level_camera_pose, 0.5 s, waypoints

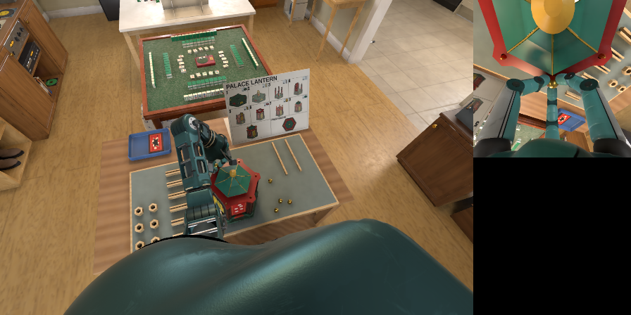R -75 698 421, 0 100 0, -97 0 -26, 12, tips 0 -13 152, 14 8 152, -13 7 152. Base. Head -37 57. Camera 894, 0 84 54, 100 0 0
R481674355500600500403500474012t500500500i500500500m500500500 B500500500 E500500

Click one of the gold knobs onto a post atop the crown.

R481674356500600500403500474017t500497501i501501500m497501500
